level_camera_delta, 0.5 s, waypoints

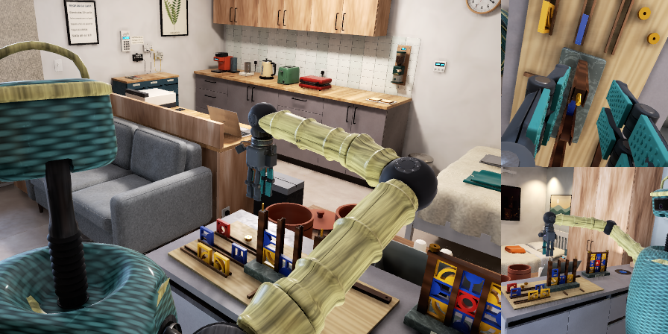R 47 539 1203, 0 100 -1, 68 1 74, 40. Base. Camera 821, 1 36 93, 100 -4 0

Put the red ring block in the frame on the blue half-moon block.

R402584643501501500500 B500500500
